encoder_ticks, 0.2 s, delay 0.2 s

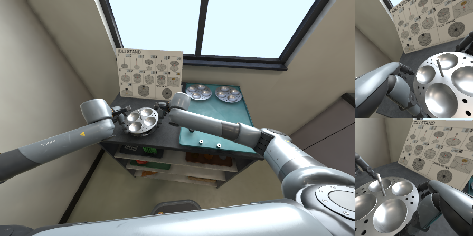R joints 44 36 -58 107 36 -58 76, 558 67 43, -15 46 -88, 98 16 -8, 64, tips 17 -8 123, 29 102 125, 6 44 73, -13 40 65. L joints 29 77 -47 133 35 -74 90, 517 227 70, 0 -12 -99, -94 -34 4, 68, tips 15 11 122, 29 -105 124, 6 -44 69, -13 -41 62. Torso joints 656. Base. Head -5 50. Camera 127 -7 546, 64 -6 -77, -9 -100 0
2544,2452,1383,3268,2456,1385,2914,64,17,-8,123,29,102,125,6,44,73,-13,40,65,2374,2919,1513,3564,2445,1209,3074,68,15,11,122,29,-105,124,6,-44,69,-13,-41,62,656,0,0,2048,1989,2617

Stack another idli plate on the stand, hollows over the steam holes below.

2538,2469,1391,3275,2467,1388,2904,71,17,-13,122,29,105,124,6,44,75,-13,40,66,2355,2946,1527,3571,2452,1231,3070,72,16,13,121,29,-106,123,6,-44,74,-13,-40,66,656,0,0,2048,1989,2617
